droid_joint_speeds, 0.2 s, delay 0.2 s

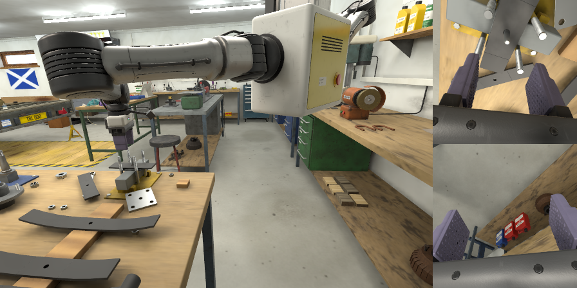R joints 20 125 -22 139 114 -68 31, 275 -415 336, 0 0 -100, 0 -100 0, 94. L joints 80 82 -93 116 83 -79 -96, 405 444 166, 1 -1 -100, -76 65 -1, 56. Torso joints 441. Base. Camera -347 710 383, 70 -65 -30, -69 -72 -4

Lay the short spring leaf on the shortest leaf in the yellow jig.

[0.00, 0.00, 0.00, 0.00, 0.00, 0.00, 0.00, 0.00, -0.09, -0.08, 0.07, -0.39, 0.02, 0.05, 1.14, 0.41, 0.000, 0.000, 0.000, 0.00]
